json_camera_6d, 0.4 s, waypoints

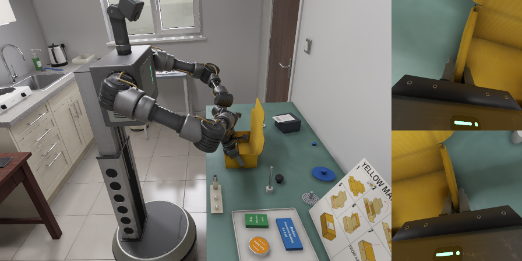R 230 160 1279, 52 77 37, -6 46 -88, 11. L 237 54 1487, 51 72 48, 1 55 -83, 17. Base. Camera 829, -7 -86 -50
{"right": {"position": [0.230, 0.160, 1.279], "rotation": [0.853, -0.438, -0.285, -0.057, 0.464, -0.884], "gripper": 0.011}, "left": {"position": [0.237, 0.054, 1.487], "rotation": [0.860, -0.429, -0.277, 0.006, 0.551, -0.834], "gripper": 0.017}, "base": [0.000, 0.000, 0.000]}

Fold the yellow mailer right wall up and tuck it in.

{"right": {"position": [0.235, 0.183, 1.291], "rotation": [0.851, -0.438, -0.289, -0.072, 0.449, -0.891], "gripper": 0.009}, "left": {"position": [0.241, 0.063, 1.493], "rotation": [0.849, -0.444, -0.286, 0.009, 0.555, -0.832], "gripper": 0.017}, "base": [0.000, 0.000, 0.000]}
